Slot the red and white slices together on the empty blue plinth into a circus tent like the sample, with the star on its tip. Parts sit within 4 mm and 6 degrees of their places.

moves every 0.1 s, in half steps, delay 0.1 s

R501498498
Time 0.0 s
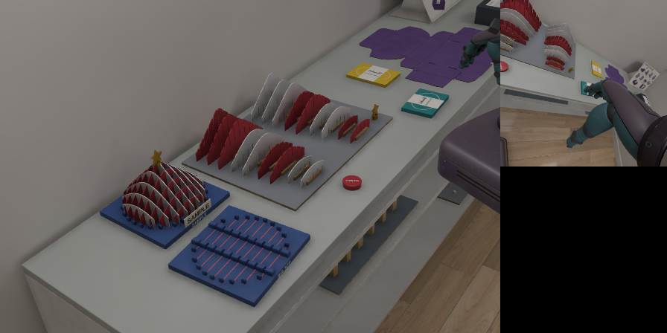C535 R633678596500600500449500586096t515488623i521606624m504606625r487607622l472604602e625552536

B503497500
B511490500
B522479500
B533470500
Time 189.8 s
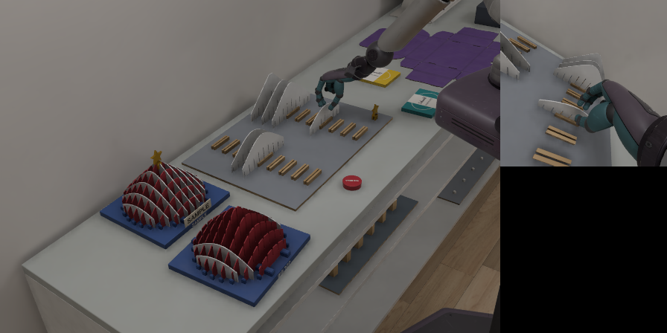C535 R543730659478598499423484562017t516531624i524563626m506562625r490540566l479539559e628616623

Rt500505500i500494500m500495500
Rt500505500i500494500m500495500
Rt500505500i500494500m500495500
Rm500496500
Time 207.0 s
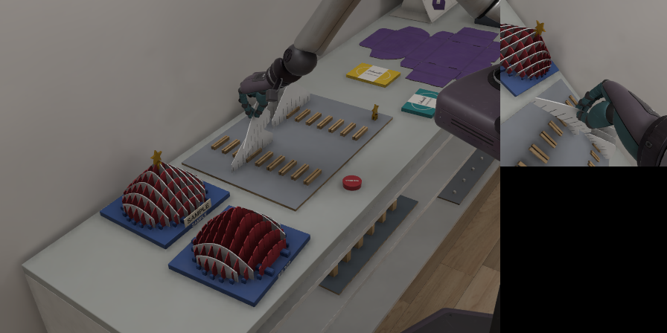C535 R489697594494596527408484537000t515539624i524552626m507554625r490541561l479540555e567578564

R488474400501454498500
R488480397501454498500
R488482400501454498500
R488484400500454497500
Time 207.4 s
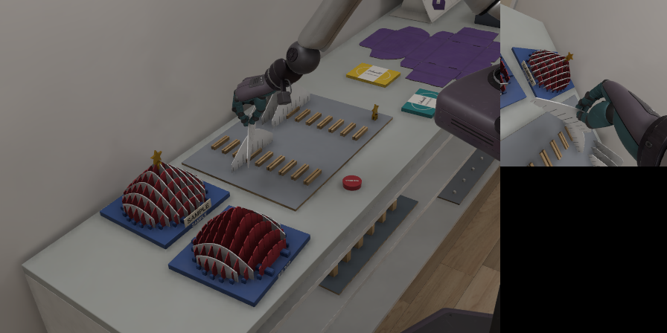C535 R487692576489596526402486510000t515539624i524552626m507554625r490541561l479540555e571573563

R488484400500454497500
R487484402500454497500
R486484399500454497500
R486484399500454497500
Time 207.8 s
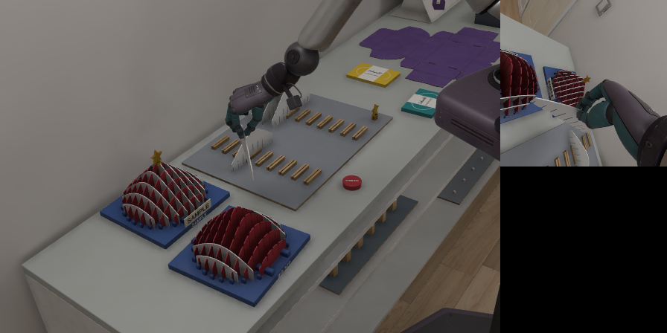C535 R484690559484596522402488483000t515539624i524552626m507554625r490541561l479540555e572572564

R486484399500454497500
R488484400501454498500
R488484400501454498500
R488486400500454497500
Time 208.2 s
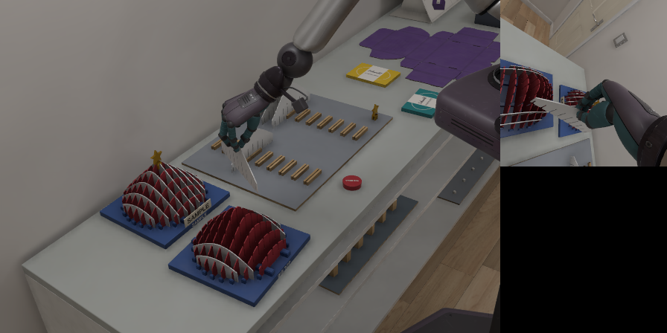C535 R481688542480596518411490456000t515539624i524552626m507554625r490541561l479540555e571573563

R486490399500454497500
R485494400500454497500
R487500402501454498500t501505499m499497499r500500499
R488512406501456498500
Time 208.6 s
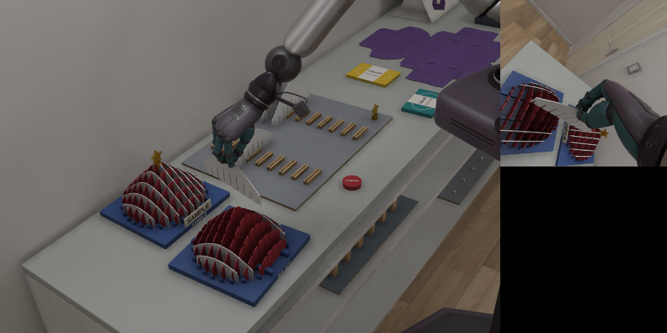C535 R478686524478597513426492434000t515539624i524552626m507554625r490541561l479540555e568576563

R489522412500460497500e462548486
R491536427500468497500e462554486
R494546445498476499500e464556490
R497548466500484500500e470552498
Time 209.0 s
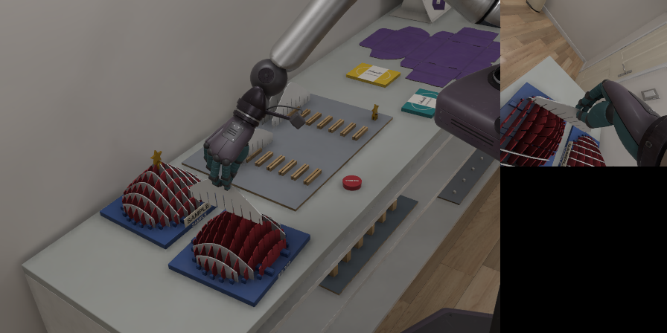C535 R476690511477597509441493420000t515539625i524552626m506553625r490541561l479540555e562584561

R500538482e479540503
R501524493e487526502
R503512500e494514500
hold
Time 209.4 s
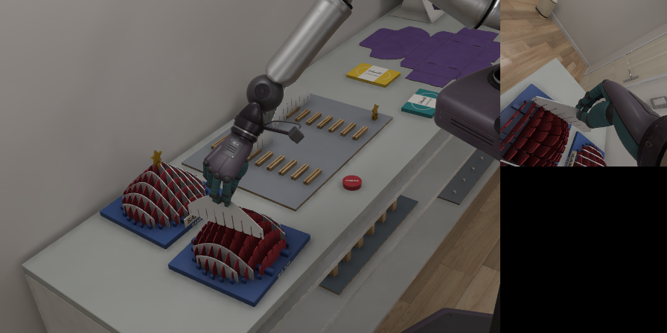C535 R475697506477597507447493416000t515539625i524552626m506553625r490541561l479540555e558591561

hold
hold
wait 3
R505500497495504503500
R505504497492508503500
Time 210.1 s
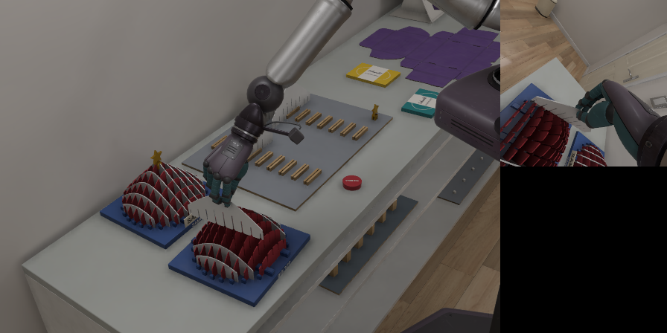C535 R475698506476597507447493416000t515539625i524552626m506553625r490541561l479540555e558591561

R507506498492508503500
R504508498
R504510498
R504512498
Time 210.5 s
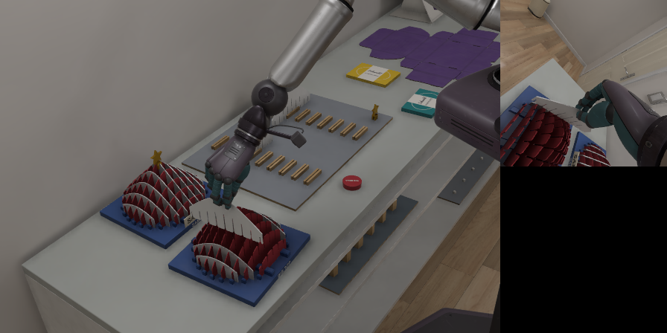C535 R475699506475597504444489418000t515539625i524552626m506553625r490541561l479540555e558594564

R503516500
R503520500
R503524500
R504528501
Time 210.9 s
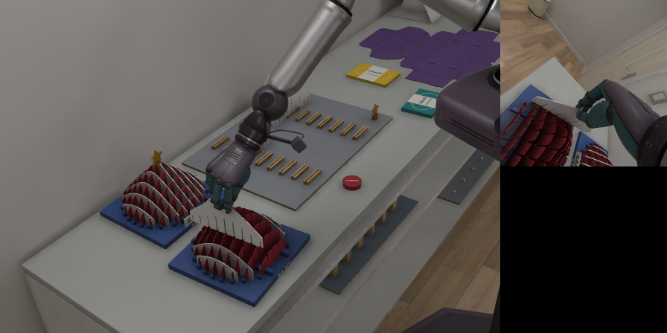C535 R475702506475597504444489418000t515539625i524552626m506553625r490541561l479540555e557596565

R504532501
R504534501
R503534500
R503534500
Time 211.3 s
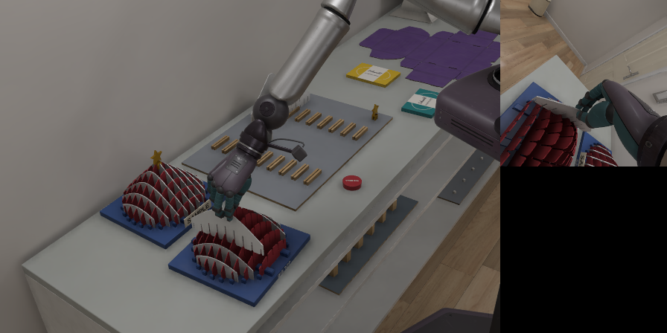C535 R475707506475597504444489418000t515539625i524552626m506553625r490541561l479540555e556601566

R503534500
R504534498
R501534498
R500534497
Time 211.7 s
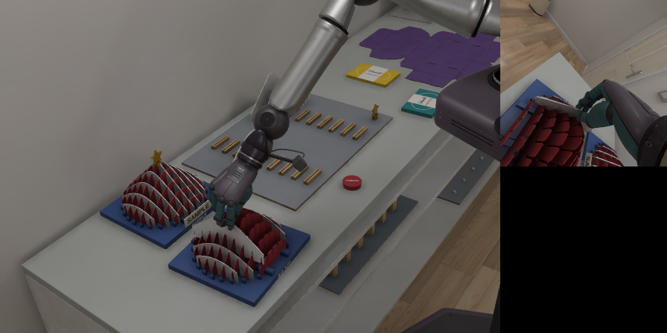C535 R475715506475597504444489418000t515539625i524552626m506553625r490541561l479540555e554606567

R500532497
R503530497
R503520500
R503510500
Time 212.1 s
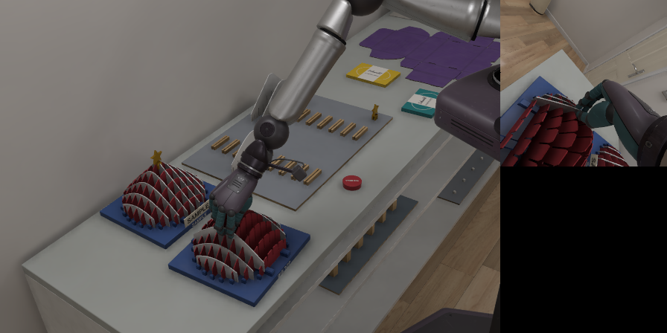C535 R475720506475597504444489418000t515539625i524552626m506553625r490541561l479540555e553612567

hold
hold
hold
Rt501503499i500499499m500499499
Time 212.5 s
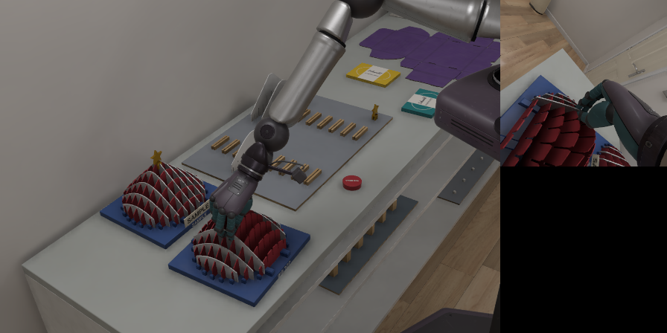C535 R475721506475597504444489418000t515539625i524552626m506553625r490541561l479540555e553613567

Rt500501500i500499500m500499500
Rt500498500i500502500m500502500
Rt500496500i500504500m500504500
Rt500491499i501512500m500510499r500500501l500500501
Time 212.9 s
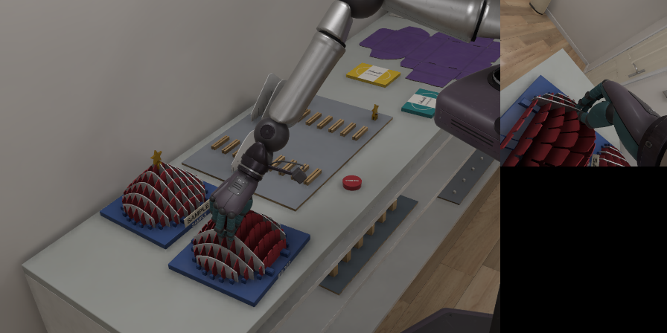C535 R475721506475597504444489418002t515537625i524553626m506554625r490541561l479540555e553613567

Rt500493500i500510500m500508500r500500502l500499502
Rt500494500i499506500r500500503l500499503
hold
Rr500500502
Rt501498500r500500502l501500501
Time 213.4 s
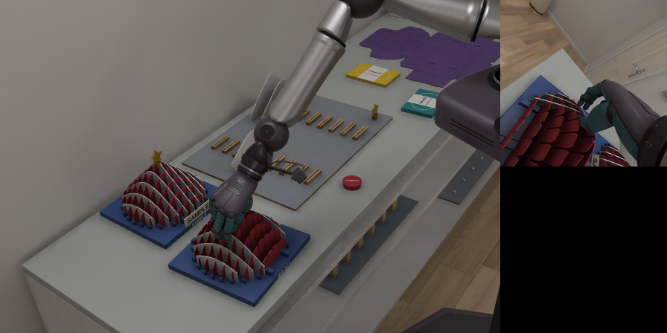C535 R475721506475597504444489418018t514530624i523563626m506563625r490541564l478539558e553613567

hold
hold
R503492500t501499500
R503482500
R504464501
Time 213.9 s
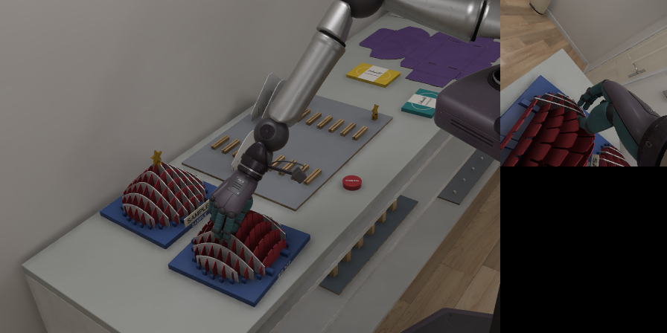C535 R475721506475597504444489418019t515529624i523563626m506563625r490541566l479539559e553613567

R504442501t501500500
R503424508499504502500t500502500
R504418520497510500500
R506424542494518500500
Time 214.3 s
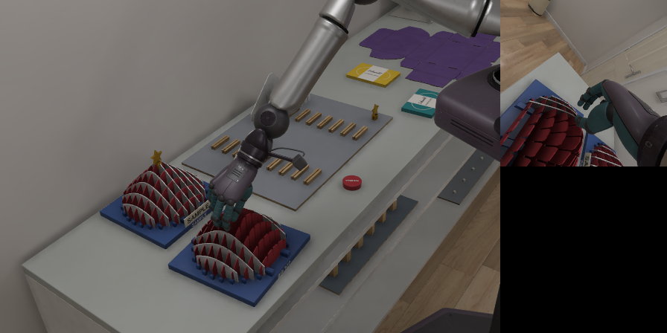C535 R475713506475597504443488418019t515529624i523563626m506563625r490541566l479539559e555606567

R509438563493524499500
R511456583490532499500
R512472597487538500500
R514488607487542500500
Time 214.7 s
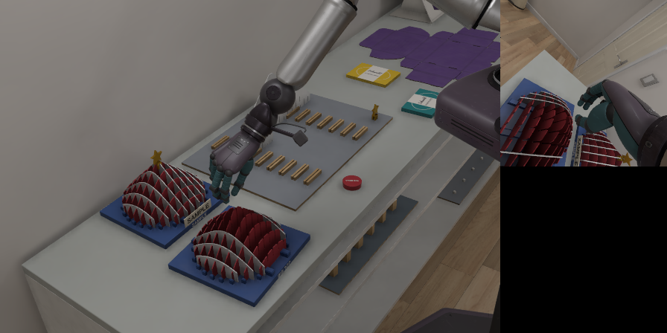C535 R476701518475597503431485429017t515531624i523563626m506563625r490541566l479539559e560596572

R516500611487544500500
R516508611487544500500
R516514611487544500500e541526572
R516516611484544500500e542530570
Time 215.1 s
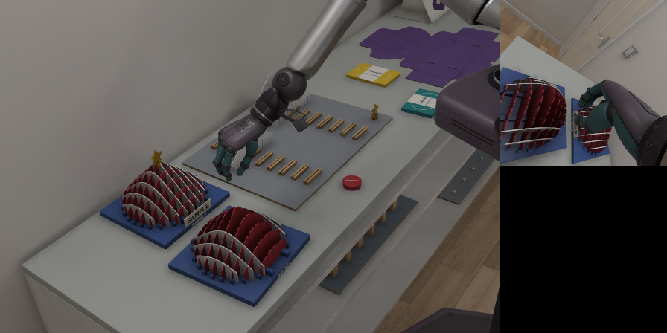C535 R478701535476597502417481448017t515531624i523563626m506563625r490541566l479539559e568595584

R515516612486544501500e544530566
R515516612486542501500e540530558
R513516611487544500500e540528552
R515516612487544500500e539526547
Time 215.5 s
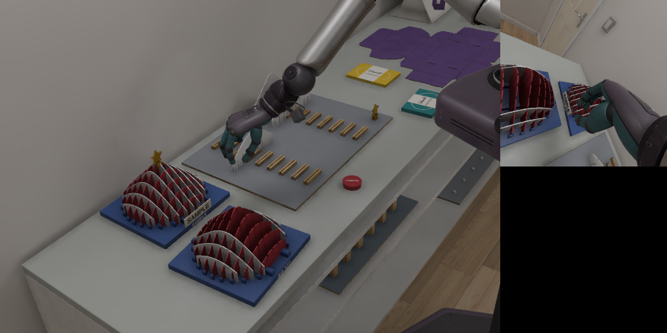C535 R480704554476597499406477473017t515531624i523563626m506563625r490541566l479539559e575600596

R516516611487544500500e539522541
R516516611487544500500e537522537
R516516611487544500500e532524533
R516516611484544500500e531520529
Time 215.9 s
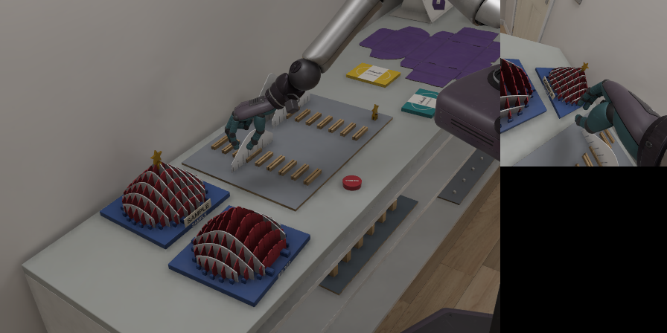C535 R482707573476597498403476500017t515531624i523563626m506563625r490541566l479539559e582605604

R516516611486544501500e526520525
R515516612487544500500e523516519
R514516610487544500500e518514516
R514518610487544500500
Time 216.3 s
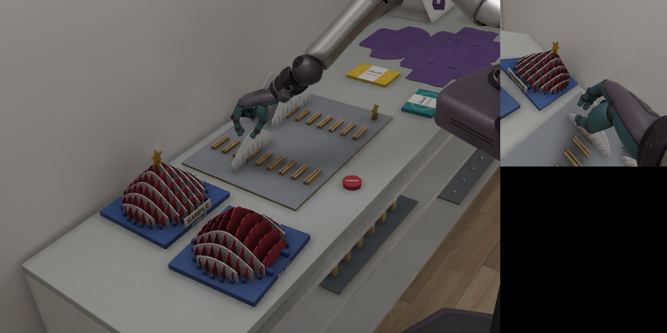C535 R485711595476597495408478531017t515531624i523563626m506563625r490541566l479539559e588608609

R515520605487542500500
R513520595489538501500
R512520581490532499500
R510518559493524499500
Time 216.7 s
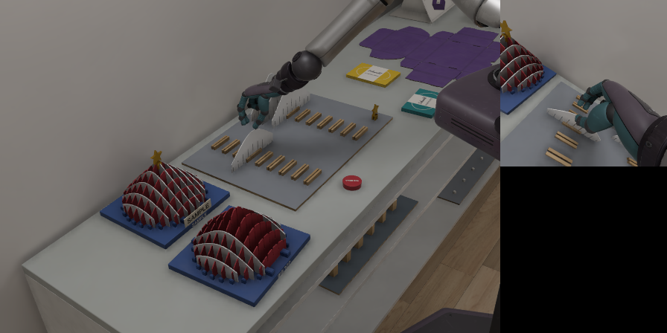C535 R487714613474596494418482554017t515531624i523563626m506563625r490541566l479539559e589610610

R507516538496516499500
R506512521
hold
hold
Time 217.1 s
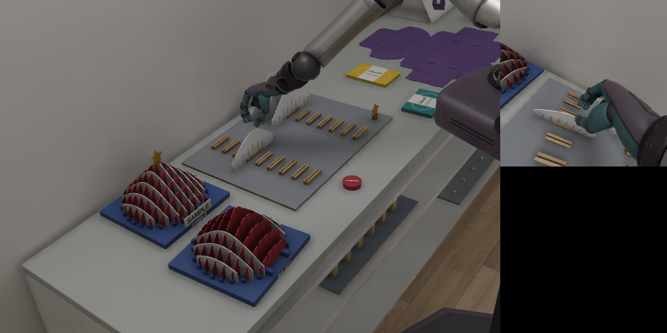C535 R488717620474596493423484562017t515531624i523563626m506563625r490541566l479539559e589612610

hold
R503498500
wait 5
R504508498500502503500
R504520498
R504530498
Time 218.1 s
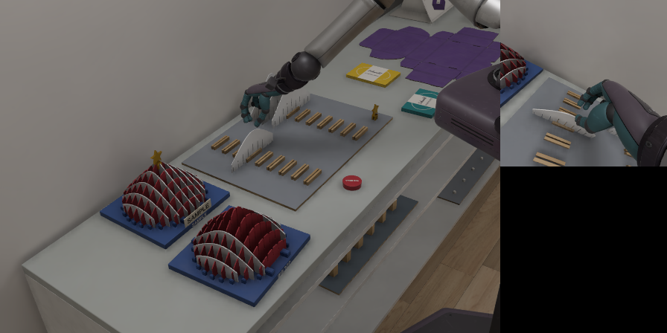C535 R488718620474596493424484562017t515531624i523563626m506563625r490541566l479539559e589613611

R503530500
R501526498
R500520500
hold
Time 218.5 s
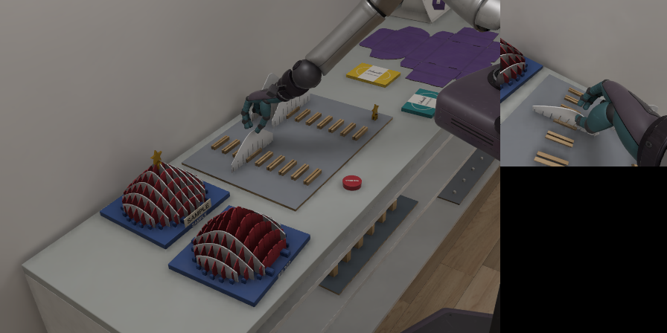C535 R488723620473596494424483563017t515531624i523563626m506563625r490541566l479539559e589619612

hold
hold
Rt500504500i500494500m500495500
hold
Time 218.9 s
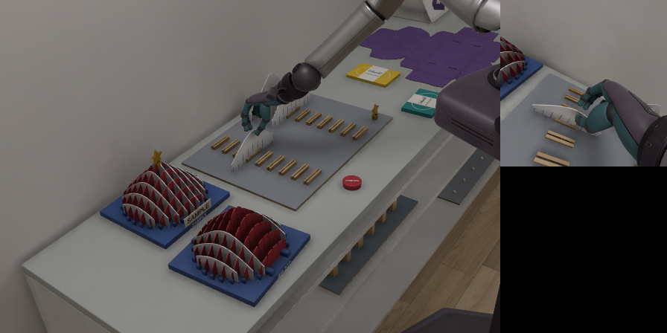C535 R487725620473596494424483563017t515531624i523563626m506563625r490541566l479539559e589620612

Rt500504500i500493499m500495500
Rt500504500i500493499m500495500
Rm500495500
Rt500504500i500496500m500495500
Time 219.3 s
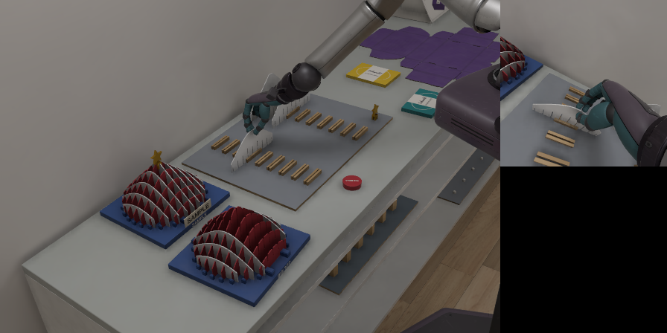C535 R487725620473596494424483563004t515536624i523554625m506556625r490541566l479539559e589620612

Rt500504500i500497500m500495500
Rt500501500i500499500m500499500
Rt500503499i499498499m500499499r500500499l500500499
Rt500504498r500500497l500500498
Rt500506498i500497499m500497499l500500497
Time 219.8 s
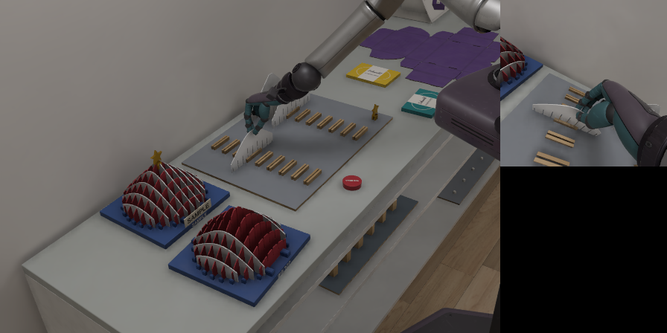C535 R487725620473596494424483563000t515537625i524552625m506552626r490541565l479539559e589620612

R503490500r500500497
R503482500t500505499r500501498l500501498e504490501
R503474500i499497499
R503472500
